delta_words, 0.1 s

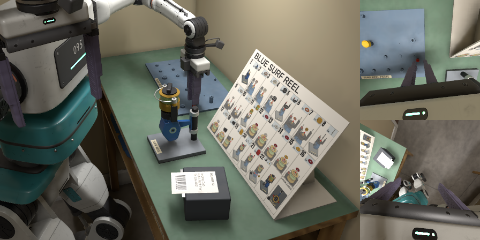R -199 352 560, 0 100 0, -78 0 -63, 128. L 56 708 1166, 0 100 0, 41 0 -91, 25. Base. Camera 757, 1 56 83, 100 -1 0

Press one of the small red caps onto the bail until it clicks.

R right 0 L right 1 down 9 away 9 tipaway 0 B500500500
